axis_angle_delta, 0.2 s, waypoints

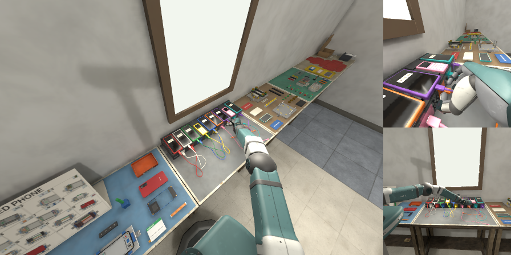R 658 598 59, 1 71 -70, 100 -1 1, 14, tips 17 26 107, 17 66 108, 6 43 74. Base. Head 52 50. Camera -13 234 825, 40 51 -77, 79 -62 0

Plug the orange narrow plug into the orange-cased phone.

position: 0.0 -0.7 0.4; rotation: -0.79 -0.61 -0.07 0.8; gripper: 1.2; thumb: 0.0 0.1 0.0; index: -0.1 0.0 0.0; middle: 0.0 0.0 0.1
base: 0.0 0.0 0.0
head: -0.2 0.0
